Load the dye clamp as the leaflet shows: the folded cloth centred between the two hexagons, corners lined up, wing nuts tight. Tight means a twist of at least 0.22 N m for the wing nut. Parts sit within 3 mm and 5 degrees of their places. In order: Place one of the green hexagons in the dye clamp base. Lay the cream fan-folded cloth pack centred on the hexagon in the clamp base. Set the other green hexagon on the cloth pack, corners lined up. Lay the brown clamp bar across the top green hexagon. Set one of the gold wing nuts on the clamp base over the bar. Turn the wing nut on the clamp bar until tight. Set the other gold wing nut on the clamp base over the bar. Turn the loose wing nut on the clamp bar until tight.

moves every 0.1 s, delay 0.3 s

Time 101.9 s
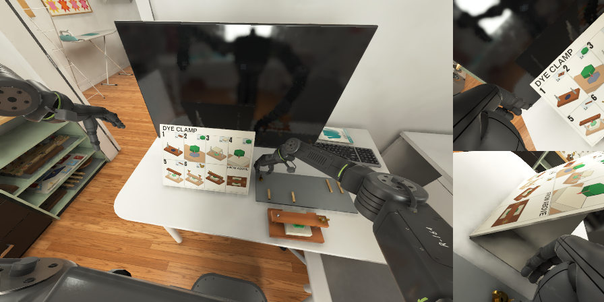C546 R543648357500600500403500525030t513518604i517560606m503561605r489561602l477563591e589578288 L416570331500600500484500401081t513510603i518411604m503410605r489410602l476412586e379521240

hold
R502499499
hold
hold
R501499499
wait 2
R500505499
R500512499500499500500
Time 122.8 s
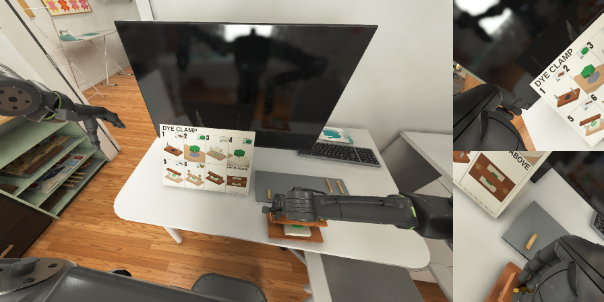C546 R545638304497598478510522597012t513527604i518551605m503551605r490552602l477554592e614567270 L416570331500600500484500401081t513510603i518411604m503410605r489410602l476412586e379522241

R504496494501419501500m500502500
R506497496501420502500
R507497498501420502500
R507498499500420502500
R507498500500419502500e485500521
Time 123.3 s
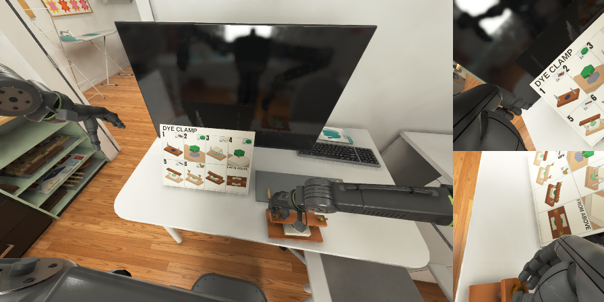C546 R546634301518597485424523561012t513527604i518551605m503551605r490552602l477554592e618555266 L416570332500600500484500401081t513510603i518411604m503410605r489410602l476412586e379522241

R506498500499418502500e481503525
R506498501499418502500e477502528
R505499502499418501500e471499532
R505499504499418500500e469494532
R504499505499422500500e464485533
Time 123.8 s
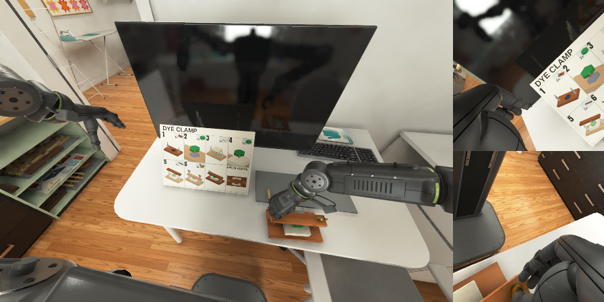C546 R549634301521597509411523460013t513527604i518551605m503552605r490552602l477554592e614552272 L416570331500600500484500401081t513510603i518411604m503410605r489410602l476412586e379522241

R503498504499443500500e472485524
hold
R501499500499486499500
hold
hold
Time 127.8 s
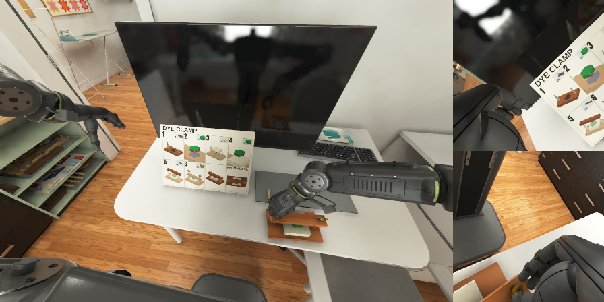C546 R549634301521597510411523460013t513526605i518551605m503551605r490552602l477554592e613551272 L416570331500600500484500401081t513510603i518411604m503410605r489410602l476412586e379521241

R502498504499443500500e472484524
hold
hold
hold
hold
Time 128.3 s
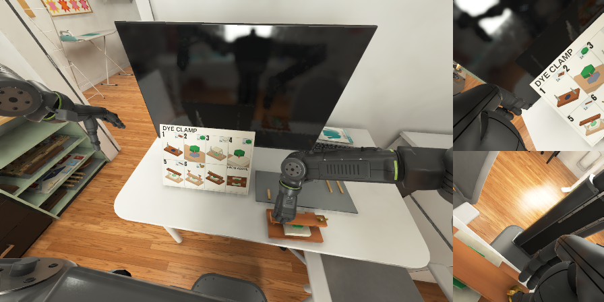C546 R550633303501598522495522402013t513526605i518551605m503551605r490552602l477554592e601548284 L416570331500600500484500401081t513510603i518411604m503410605r489410602l476412586e380521241

hold
R501514500500496500500
R501526500500497500500
R500526497500518500500e501516500
R499516495500544500500e511511491
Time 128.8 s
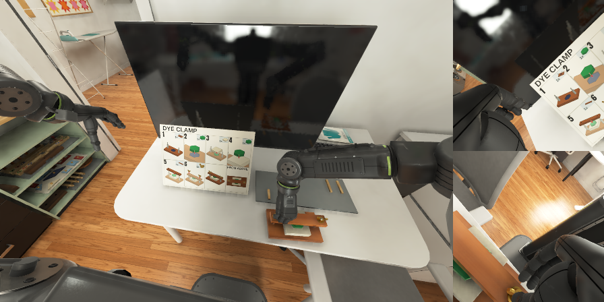C546 R550633304500598521502521402013t513526605i518551605m503551605r490552602l477554592e600547285 L416570331500600500484500401081t513510603i518411604m503410605r489410602l476412586e379521241

R497507493500565500500e523506481
R496505494500576500500m500504503e530510473
R495504496500580500500t500502499m500506504e530511470
R494503498500581500500m500507505e529509469
R494503500500582501500t501504499m499508505e526506470
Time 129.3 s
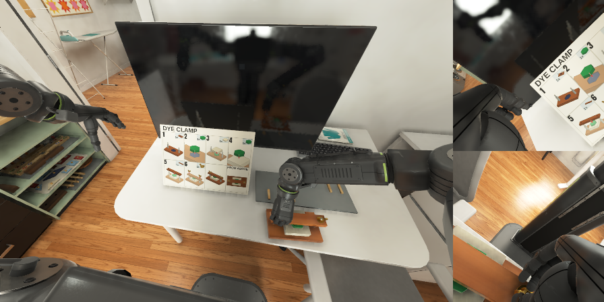C546 R550640303507598520470521407012t512525605i518551605m504547602r490552602l477554592e603552284 L416570332500600500484500401081t513510603i518411604m503410605r489410602l476412586e380521241

R494504501500582501500m499509506e523512470
R495504502500582502500m499510506e520516472
R495504504500581502500t501503499m499510507r499500500e516523475
R496504505500581502500t501503499m499511507e512528479
R497504506501582502500t501504499m499512507e505533486
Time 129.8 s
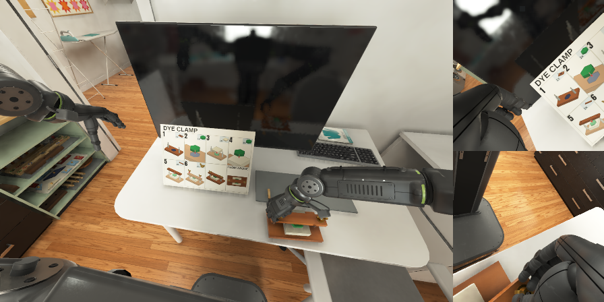C546 R548640302523597504404523485012t512526605i518551605m504548602r490553602l477554592e614554273 L416570332500600500484500401081t513510603i518411604m503410605r489410602l476412586e380522242

R499504507501583501500m499513508e498535495
R501504508502583501500m498514508e490531506
R503505508502583501500m498515508r501499500e483526516
R504504507502575501500m498516508e480515523
R504495503501537501500m498517507e489498515
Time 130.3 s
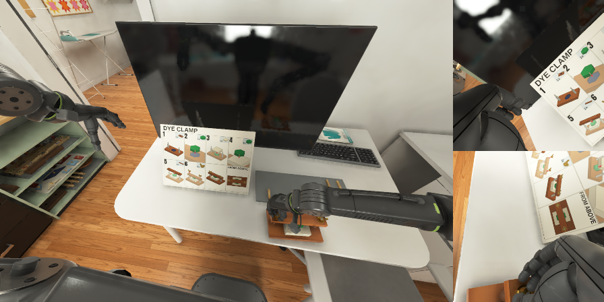C546 R545639303511597480452523585011t512526604i518551605m504548603r489553602l477554592e617566266 L416570332500600500484500401081t513510603i518411604m503410605r489410602l476412586e380521242

R502487498501492500500t502504500e505482500
R502483494500454500500m499518506e515471487
R501483492500433500500t500500501m500506501e518467482
R501487490500423500500t499498500m501492496e514466485
R502492491501420501500t499497500m501489495e508463494
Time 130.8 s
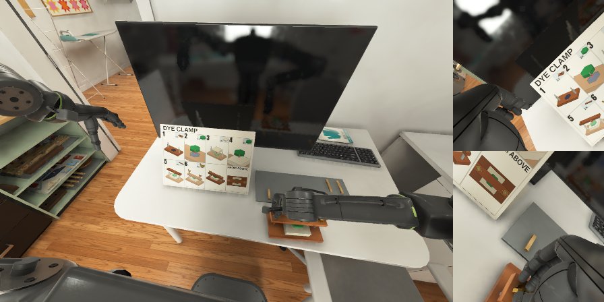C546 R545638305498598479510521597013t513529604i518551605m502556609r490552602l477554592e614567270 L416570332500600500484500401081t513510603i518411604m503410605r489410602l476412586e380521241

R504495493501419502500m501491496e501467501 Le500500502
R506497496501420502500e494473508
R507497498501420502500e491488512
R507497499500420502500e488496517
R506497500499419502500e485503521
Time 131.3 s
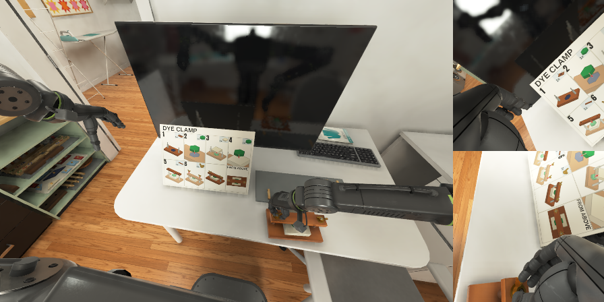C546 R546634301518597486424523561013t513527604i518551605m503554606r490552602l477554592e618554266 L416570332500600500484500401081t513510603i518411604m503410605r489410602l476412586e379521241

R506498500499418502500e480504526
R505498501499418502500e476504529
R505498502498418502500e472499531
R505499504498418501500e470496531
R504499505499423500500e465486532
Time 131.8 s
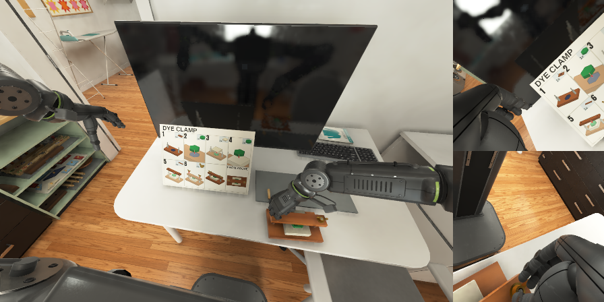C546 R549634302519597512417523450013t513527604i518551605m503552605r490552602l477554592e612552274 L416570331500600500484500401081t513510603i518411604m503410605r489410602l476412586e379521241

R502498504499444500500e472485524
R501498502499467499500e480488516
hold
hold
hold
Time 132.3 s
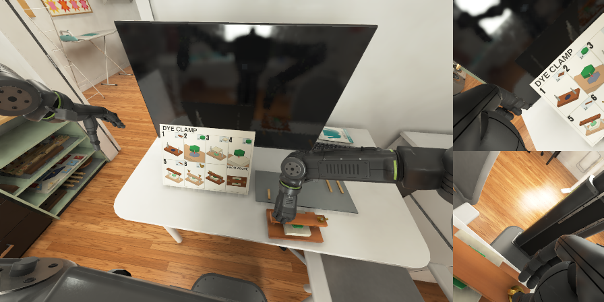C546 R550633303501598521491521403013t513527604i518551605m503552605r490552602l477554592e603549283 L416570331500600500484500401081t513510603i518411604m503410605r489410602l476412586e379521241

hold
R501514498501499500500
R501525498501501501500
R500525496501522501500e506516496
R499515495501546500500e515511488
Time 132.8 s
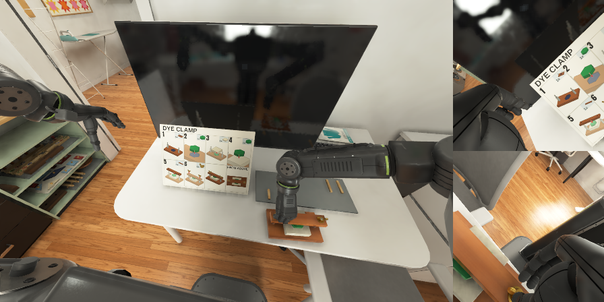C546 R550633304500598520503520402013t513527604i518551605m503552605r490552602l477554592e600547285 L416570331500600500484500401081t513510603i518411604m503410605r489410602l476412586e379521241

R497506493500566500500e522505481
R496502493500575500500e529506474
R495501495500579501500e531507469 Le499502501
R494500496500580501500m500499500r499500500e530510467
R493500498500581501500t501502500e527507469
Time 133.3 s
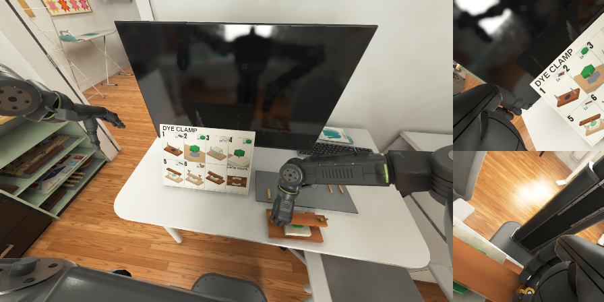C546 R550640302510598519458522412014t512525605i518551605m503553605r490553602l477554592e605552281 L416570331500600500484500401081t513510603i518411604m503410605r489410602l476412586e379521241

R493500500500581501500r499499499e522508472 Le499502501
R493500501501581502500t501503500m500498500e520515472 Le501498501
R494500503501581502500r500498499e517522474
R495500504501581502500m500497500
R497500506502581502500t501502499r501497500
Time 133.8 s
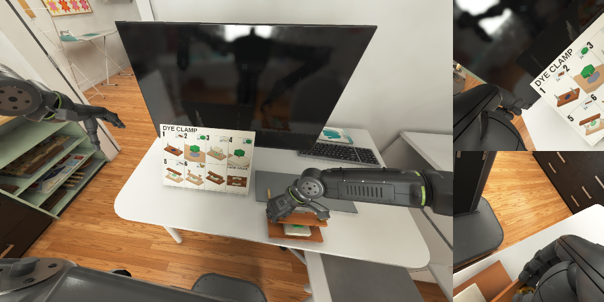C546 R548640301523597503404523487014t512526605i518551605m503553605r489554602l477554592e614554272 L416570332500600500484500401081t513510603i518411604m503410605r489410602l476412586e379522241

R498500507502582501500
R500500508502582501500m500496499e490529506
R502500508502582500500r500497499e482523518
R503499507502574500500r500497499e479508527
R502490502502536500500m500496499r500497499e489491518
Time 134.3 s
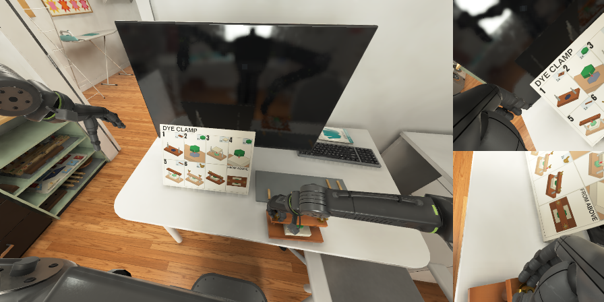C546 R545640302511597480453523585013t513527604i518551605m503554606r490553603l477554592e617567265 L416570332500600500484500401081t513510603i518411604m503410605r489410602l476412586e380521241

R501481498502491499500m500496499e504476503
R500478494501453499500m500496499e516468488
R500481491501433500500t500501500m500499500e518466482
R502487491500424500500t500499500m500502500r500501500
R503493492500420501500
